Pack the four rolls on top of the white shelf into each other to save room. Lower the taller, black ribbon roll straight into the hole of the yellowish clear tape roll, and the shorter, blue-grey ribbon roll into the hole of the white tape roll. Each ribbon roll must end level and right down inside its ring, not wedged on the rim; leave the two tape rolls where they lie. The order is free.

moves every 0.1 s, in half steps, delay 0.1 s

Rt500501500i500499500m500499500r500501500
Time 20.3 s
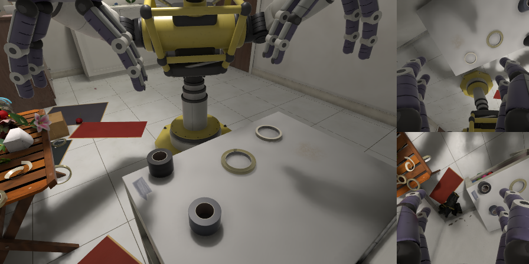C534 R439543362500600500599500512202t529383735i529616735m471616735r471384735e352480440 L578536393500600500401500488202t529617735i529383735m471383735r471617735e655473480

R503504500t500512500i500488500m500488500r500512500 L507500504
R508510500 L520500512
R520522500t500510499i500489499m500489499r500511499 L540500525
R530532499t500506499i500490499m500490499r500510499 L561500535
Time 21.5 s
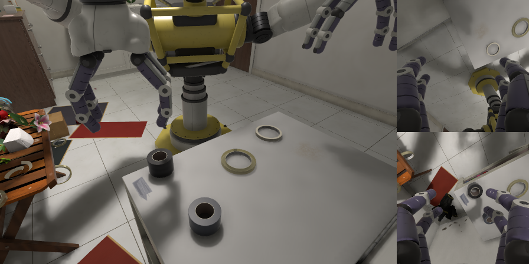C534 R461569362499600500599501512133t529415734i529574734m471574734r471426734e365487429 L619536418499600498401499488202t529617735i529383735m471383735r471617735e686485511

R547562497t500510500i500488500m500488500r500512500e526522478 L564500538e529522539
R544564500t500510500i500488500m500488500r500512500e526524478 L543500528
R535562499t500510500i500488500m500488500r500512500e517522483 L525502515
R527554499t500511500i500490500m500490500r500510500e513522485
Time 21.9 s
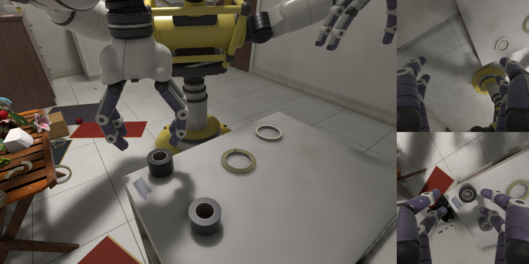C534 R470581362499600501599501512109t529427734i529561734m471561734r471439734e371490425 L629536424499600499401499488202t529617735i529383735m471383735r471617735e691490518

R518538499t500512500i500495500m500495500r500505500e503516492
R508530500t500512500i500497500m500497500r500503500e500512494
R503516500t500505500i500499500m500499500r500501500
R500506500t500507499i500486498m500486498r500514498
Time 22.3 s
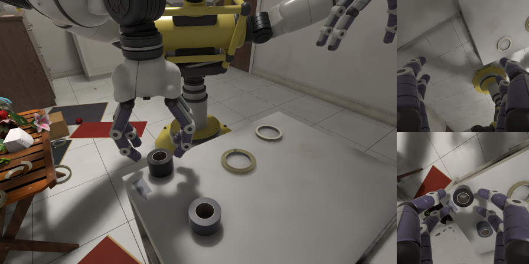C534 R473589362499600500599501512086t529442734i529554734m471554734r471446734e373494423 L630536424500600500401500488202t529617735i529383735m471383735r471617735e691490518

Rt500505500i500499500m500499500r500501500
Rt500509499i500489498m500489498r500511498
Rt500501501i500506501m500506501r500494501
R500510500
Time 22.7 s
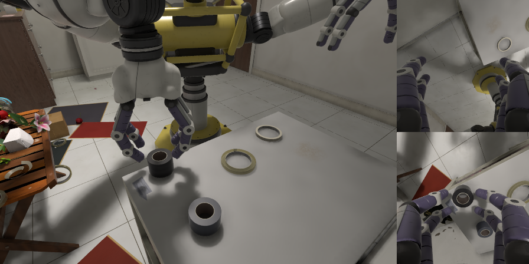C534 R473589362500600500599500512070t529449734i529545733m471545733r471455733e373494423 L630536424500600500401500488202t529617735i529383735m471383735r471617735e691490518

R500522500t500500501i500501501m500501501r500499501
R500536500t500505500
R499540499t500506500i500495500m500495500r500505500
R500536500t500512500i500488500m500488500r500512500e502508496
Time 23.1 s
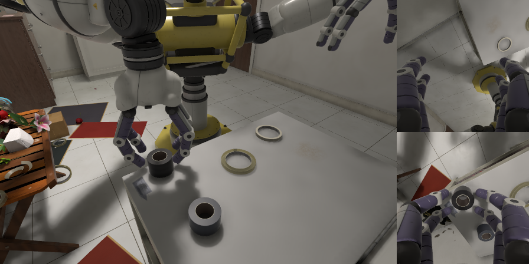C534 R473595362500600500599500512071t529451735i529548734m471548734r471453734e373496422 L630536424500600500401500488202t529617735i529383735m471383735r471617735e691490518

R500526500t500512500i500488500m500488500r500512500e500506497
R501514501t500513500i500488500m500488500r500512500e499504499
Rt500502500i500498500m500498500r500502500
R500502500t500503498i500494498m500494498r500506498
